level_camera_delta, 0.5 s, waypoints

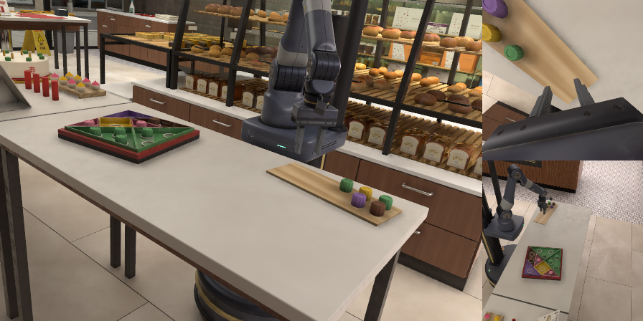R 221 360 1057, -1 100 1, -97 0 -23, 46. Base. Camera 1269, 4 36 93, 99 -11 0

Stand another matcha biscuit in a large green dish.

R605517435499499500500 B500500500
